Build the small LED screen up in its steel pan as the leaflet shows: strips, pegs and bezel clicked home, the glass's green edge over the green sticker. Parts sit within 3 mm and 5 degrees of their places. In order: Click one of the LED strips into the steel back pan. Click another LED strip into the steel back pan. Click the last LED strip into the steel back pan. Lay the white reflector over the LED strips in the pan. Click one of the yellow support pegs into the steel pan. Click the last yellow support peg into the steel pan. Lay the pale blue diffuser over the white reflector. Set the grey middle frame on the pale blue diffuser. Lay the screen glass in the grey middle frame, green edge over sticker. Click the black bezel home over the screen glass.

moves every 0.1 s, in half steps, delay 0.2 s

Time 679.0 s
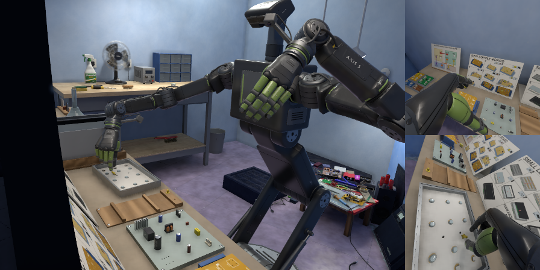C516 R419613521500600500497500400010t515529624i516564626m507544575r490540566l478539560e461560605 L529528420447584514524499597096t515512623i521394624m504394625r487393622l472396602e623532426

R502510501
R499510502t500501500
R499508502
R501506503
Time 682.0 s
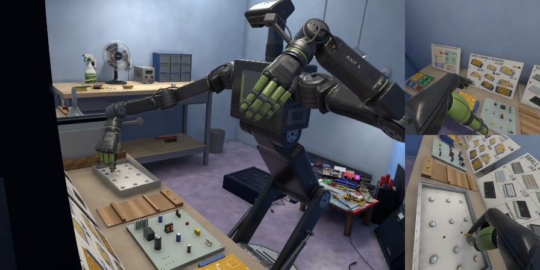C516 R419614521500600500495500400000t515538625i516556626m507544565r490541558l478541552e462560605 L529528420447584514524499597096t515512623i521394624m504394625r487393622l472396602e623532426

R518498488503536503500e499492508
R518498488504536506500e499496502
R516496487504536506500e500504494
R518500488503536503500e500508489
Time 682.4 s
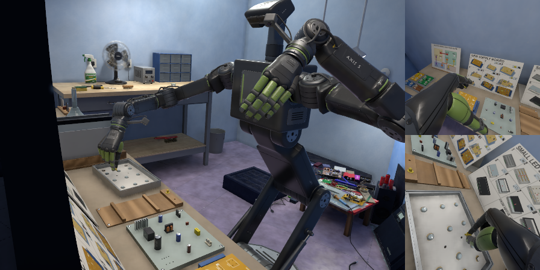C516 R422612519498600503476502403000t515538625i516556626m507545564r490541558l478541552e462559608 L529528420447584514524499597096t515512623i521394624m504394625r487393622l472396602e623532426

R518498488503536503500
R516496487505536504500
R516498487505536504500
R518498488504536506500
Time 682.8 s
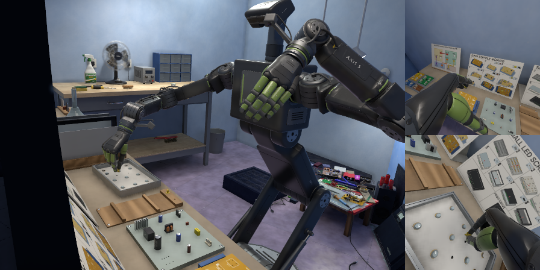C516 R425612516495600507448503414000t515538625i516556626m507545564r490541558l478541552e462560606 L529528420447584514524499597096t515512623i521394624m504394625r487393622l472396602e623532426

R518498488504536506500
R516498487505536504500
R516498487503536503500
R515496489502536505500
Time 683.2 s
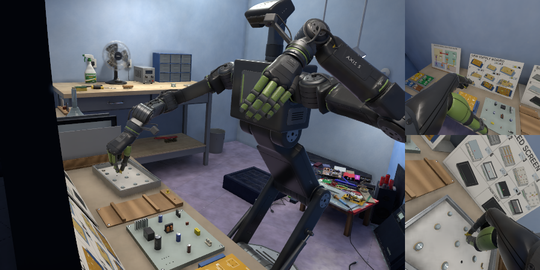C516 R429612513494599512427503431000t515538625i516556626m507545564r490541558l478541552e462564600 L529528420447584514524499597096t515512623i521394624m504394625r487393622l472396602e623532426

R515498489504536506500
R516498487504536506500
R516498487505536504500
R515502489505532504500
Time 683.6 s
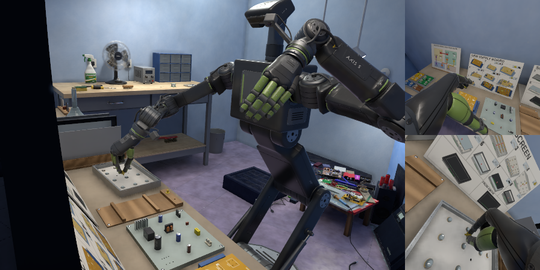C516 R432612510494599515411502454000t515538625i516556626m507545564r490541558l478541552e464567591 L529528420447584514524499597096t515512623i521394624m504394625r487393622l472396602e622532426

R512508492505528504500
R508514497503518503500
R503516499502508501500
R501516503
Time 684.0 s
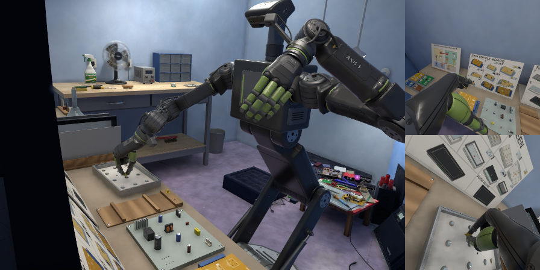C516 R435613507495598520403500477000t515538625i516556626m507545564r490541558l478541552e466570581 L530528420447584514524499597096t515512623i521394624m504394625r487393622l472396602e622532426

R501512503
R501510503
R501506503
hold
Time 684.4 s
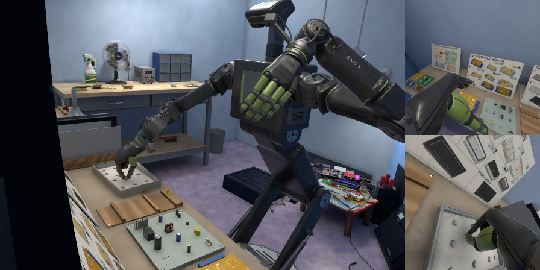C516 R436616507496598521402500480000t515538625i516556626m507545564r490541558l478541552e467571579 L529528420447584514524499597096t515512623i521394624m504394625r487393622l472396602e622532426

hold
R499498502
hold
hold
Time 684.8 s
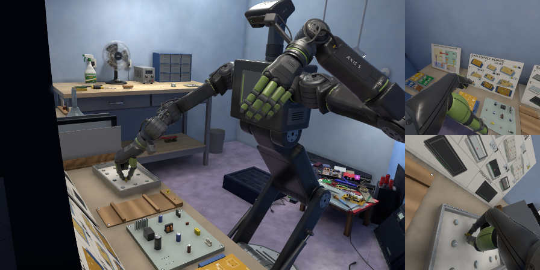C516 R436617507496598521402500480000t515538625i516556626m507545564r490541558l478541552e467572579 L529528420447584514524499597096t515512623i521394624m504394625r487393622l472396602e622532426

Rt501504499i501496499
Rt500501500i500500501
Rt500498500i500502500
Rt500496500i499504499
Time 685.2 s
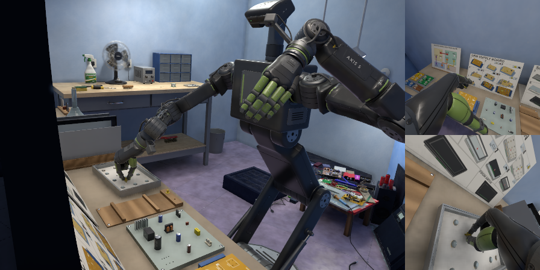C516 R436617507496598521402500480000t515538625i516556626m507545564r490541558l478541552e467572579 L529528420447584514524499597096t515512623i521394624m504394625r487393622l472396602e622532426

Rt500491499i499508498m500500502r500500502l500500502
Rm500499505r501498503l501498503
Rt500495500i499504500m500500504r500499506l500499503
Rt500499500m499499506l501498503
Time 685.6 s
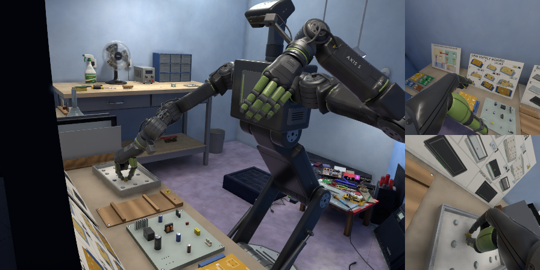C516 R436617507496598521402500480004t515534625i516560625m507545565r490541558l478541553e467572579 L529528420447584514524499597096t515512623i521394624m504394625r487393622l472396602e622532426

Ri500499500m499499505l501498503
Rr500500502l501499503
Ri500499500m500500502r500500502
hold
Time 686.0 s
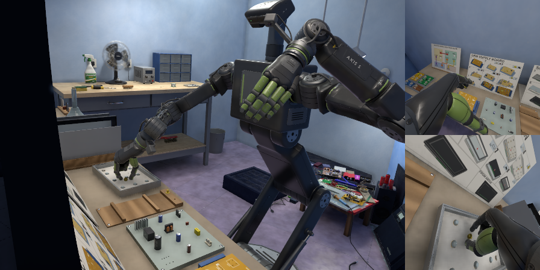C516 R436617507496598521402500480010t515529624i515565625m506543572r490540564l479539557e467572579 L529528420447584514524499597096t515512623i521394624m504394625r487393622l472396602e622532426

Rm500501501l500500501
R501494503
R501486503e494490500
R498480504496500498500
R498476506491498496500
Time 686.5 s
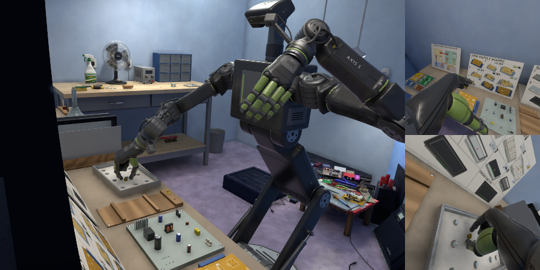C516 R436617507496598521402500480009t515530624i515564626m506544574r490540566l479539559e467572579 L529528420447584514524499597096t515512623i521394624m504394625r487393622l472396602e622532426

R499478508483494493500
R498488510475490492500
R497494512470488490500
R497496514469488487500
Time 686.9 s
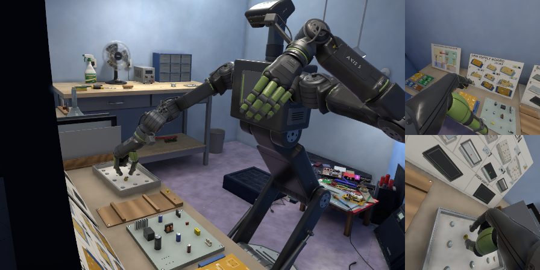C516 R435612508499599512403501477009t515530624i515564626m506544574r490540566l479539559e466570583 L529528420447584514524499597096t515512623i521394624m504394625r487393622l472396602e623532426

R495496511469490487500
R495496511468490489500
R495496511470488490500
R495496513470488490500
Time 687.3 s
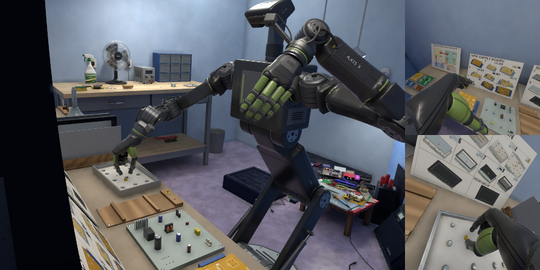C516 R435612509507599489405504468009t515530624i515564626m506544574r490540566l479539559e466571596 L529528420447584514524499597096t515512623i521394624m504394625r487393622l472396602e623532426

R495498513469490487500e510494554
R497498512469490487500e510492549
R495498511470488490500
R495498511470488490500
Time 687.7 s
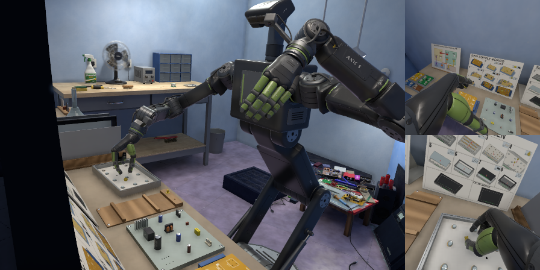C516 R434612510518593468409504460009t515530624i515564626m506544574r490540566l479539559e469571608 L529528420447584514524499597096t515512623i521394624m504394625r487393622l472396602e623532426

R495498511469490487500
R495500511469490487500
R496498509475492492500
hold
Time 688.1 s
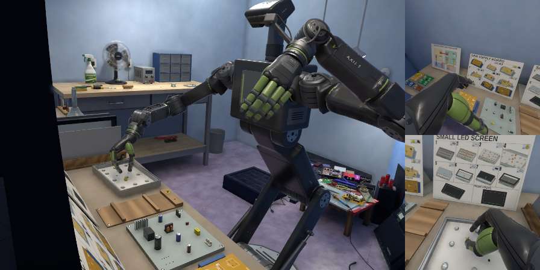C516 R433611511529582450413501451009t515530624i515564626m506544574r490540566l479539559e471570617 L529528420447584514524499597096t515512623i521394624m504394625r487393622l472396602e623532426

hold
R502498501
hold
R506498507
R517500518498500499500
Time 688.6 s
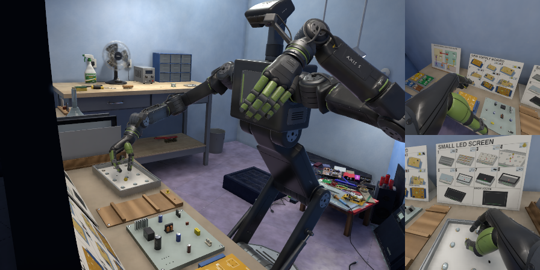C516 R433611512532577445414499449009t515530624i515564626m506544574r490540566l479539559e472570620 L529528420447584514524499597096t515512623i521394624m504394625r487393622l472396602e623532426

R520500521
hold
hold
hold
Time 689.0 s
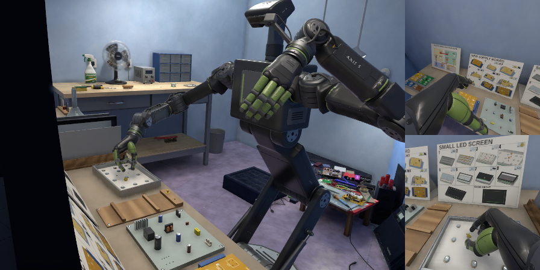C516 R436611515532577444414499449009t515530624i515564626m506544574r490540566l479539559e473569623 L529528420447584514524499597096t515512623i521394624m504394625r487393622l472396602e623532426

hold
hold
R502500501507508503500t500504500i500495500
R500502500513518505500
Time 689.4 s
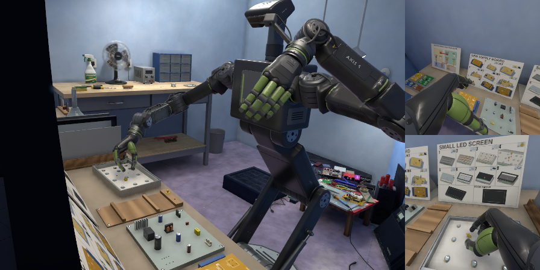C516 R435611515532577444414500449009t515530624i515564626m506544574r490540566l479539559e473569623 L529528420447584514524499597096t515512623i521394624m504394625r487393622l472396602e623532426

R498502495515524506500t500504500i501494500
R498504495515524506500t500504500i501494500
R497504497514524508500t500504500i501494500
R497504497514522508500t500504500i501494500
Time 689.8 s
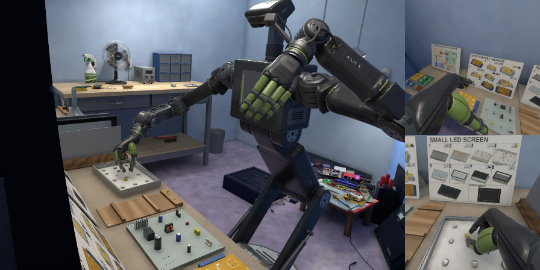C516 R435612514523582448408500461002t515534624i516558626m506544574r490540566l479539559e474572621 L529528420447584514524499597096t515512623i521394624m504394625r487393622l472396602e623532426

R499506497509514504500t500504500i500495499
R500508500t500504500
R501510503t500504500
R501508503t500505500i500499500
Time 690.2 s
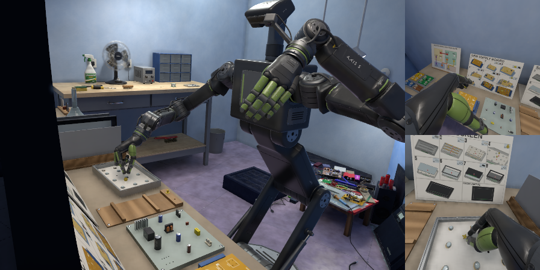C516 R434614513513587452404500473000t515538624i517552626m506544574r490540566l479539559e475576617 L529528420447584514524499597096t515512623i521394624m504394625r487393622l472396602e623532426

R501506503t501504499i501495499m500500499r500500499
R502506501t500504498i501493498m500500497r500500497l500501498
R503506499t500505498l501500497
R502506494m500500497r500500497l501500497
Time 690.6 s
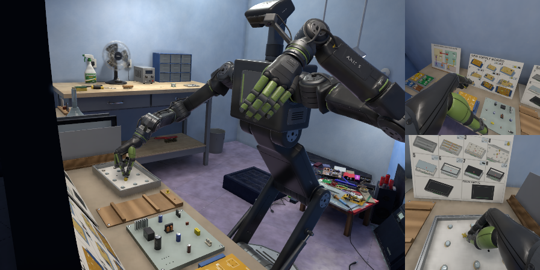C516 R434616513513587453404500473000t515540625i517552626m506544573r490540565l479539559e476577616 L529528420447584514524499597096t515512623i521394624m504394625r487393622l472396602e623532426

R503502493m500500497r500501498l500501498
R504498491r500501498
R504496491l500501499
R504496491t501505498i501496498
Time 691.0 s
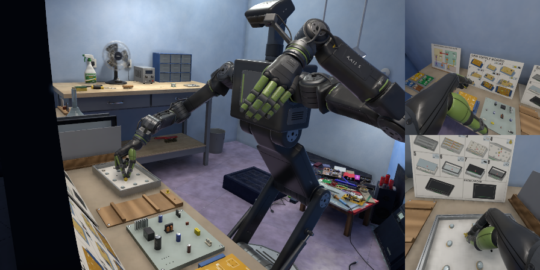C516 R434617512513587453404500473000t515540624i517551625m506544570r490540562l479539556e476578615 L529528420447584514524499597096t515512623i521394624m504394625r487393622l472396602e623532426

R504496491
R504496491
R504494491i501496499
R502494490t500504499
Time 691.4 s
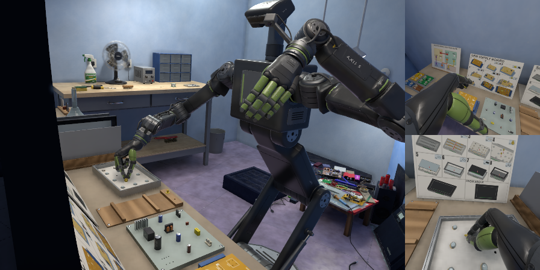C516 R435617509513587453404500473000t515540624i517551625m506544569r490541561l478540555e476579613 L529528420447584514524499597096t515512623i521394624m504394625r487393622l472396602e623532426

R504496491
R504496491t501505498i501494498m500500499
R504496491i501494498r500501499l500500499
R503496493m500500498r500501498
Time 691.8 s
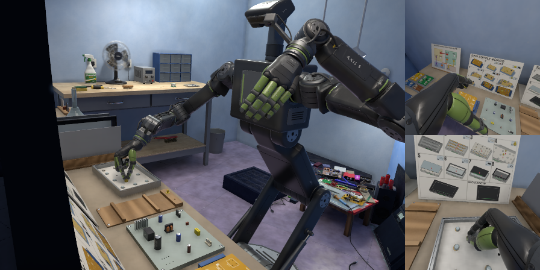C516 R436616507513587453404500473000t515540624i517552626m506544569r490541561l478540555e476579611 L529528420447584514524499597096t515512623i521394624m504394625r487393622l472396602e623532426

R503492493t500506499i500494498
R502486494i500493498l501500499
R503482499
R501482503t501505498i501495498e492490503
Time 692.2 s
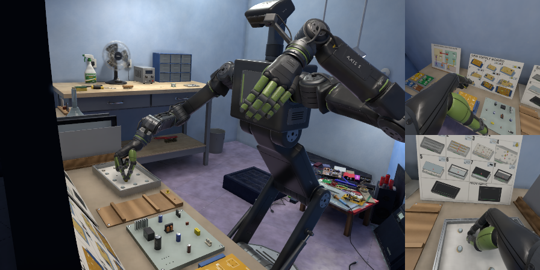C516 R436616505513587453404500473000t515540624i517551626m506544567r490542559l478540554e476580609 L529528420447584514524499597096t515512623i521394624m504394625r487393622l472396602e623532426

Rt501504498i501497499m500500501r500500501l500500501
Rt500503499i501500500m500500503r500499502l500500502
Rt500504499m500500504r500499504l500499503
Rt500505499m500500504
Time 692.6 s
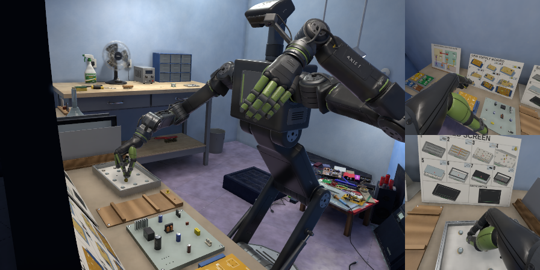C516 R436613505513587452404500473000t515539624i517549625m506544567r490542560l479540554e474578609 L529528420447584514524499597096t515512623i521394624m504394625r487393622l472396602e623532426

Rl501499502
R501498503r500500501
R503498514490500498500t500502499i499502500m500500501r500500501
R503496529474500494500t500495499i499508501m500500502r500500502l500500501
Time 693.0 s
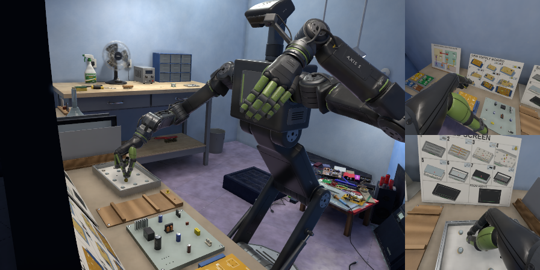C516 R436613505513587453404500473000t515539625i518550625m506544572r490541563l479539557e474579609 L529528420447584514524499597096t515512623i521394624m504394625r487393622l472396602e623532426

R505496535471500492500t500490500i498515501m500500502l500500502
R505496530476500495500t500490500i497518501m500500502r500500502
R501496518484500496500i498511499
Ri499504499
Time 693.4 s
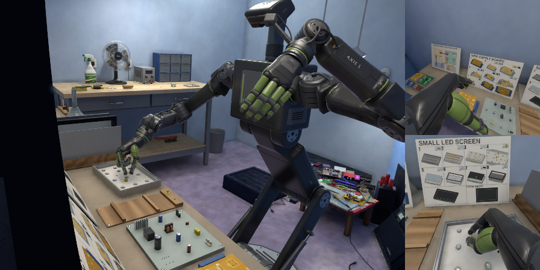C516 R437612510516578440404499473004t515533624i516559627m506544573r490541565l479539559e478578617 L529528420447584514524499597096t515512623i521394624m504394625r487393622l472396602e623532426

hold
hold
R504498502
hold
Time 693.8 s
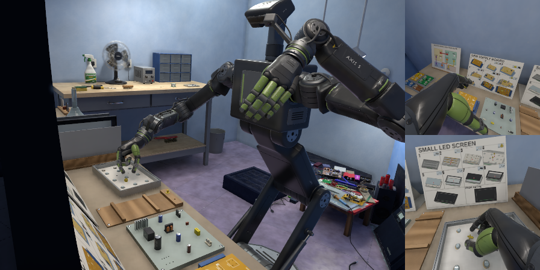C516 R437612511517575436404500473012t515528624i515566626m506544574r490541566l479539559e479578621 L529528420447584514524499597096t515512623i521394624m504394625r487393622l472396602e623532426

hold
Rt501501500
R500500500504500502500t500506500i500495500
R498500499515498506500
R496500498527498509500t500505500i501495500
